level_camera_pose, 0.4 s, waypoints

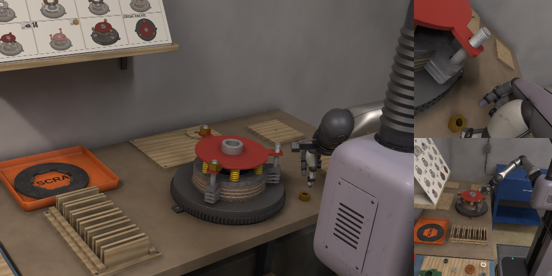R 284 615 1175, 0 100 1, -10 -1 99, 23, tips 12 14 105, 13 64 106, 5 36 62, -8 34 56. Base. Camera 676, 3 41 91, 100 -8 0
R571654544500600501490499599023t500500500i500500500m500500500r500500500 B500500500

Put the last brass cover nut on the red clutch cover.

R572666544500600501491499600024t500499500m500500499
